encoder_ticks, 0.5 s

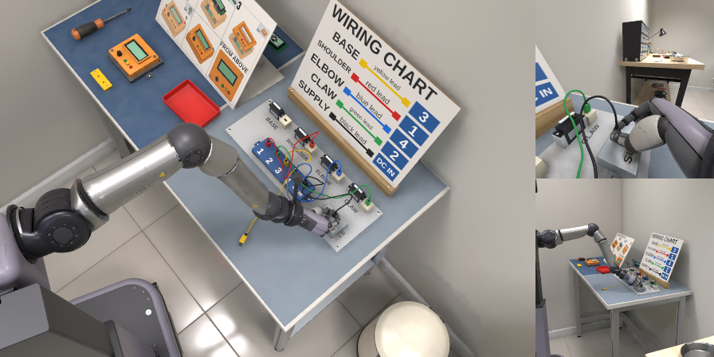R joints 148 71 -79 86 29 33 72, -34 -738 44, 20 -75 -63, -95 -30 5, 2, tips 14 29 104, 14 48 105, 5 38 53, -9 36 47. Torso joints 811. Base. Camera -394 -377 1286, 38 -18 -91, -38 -93 2
3730,2858,1152,3028,2375,2425,2864,2,14,29,104,14,48,105,5,38,53,-9,36,47,811,0,0,2048

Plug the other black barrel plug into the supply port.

3730,2854,1152,3035,2374,2424,2865,8,14,24,104,13,53,106,5,38,53,-9,35,47,811,0,0,2048
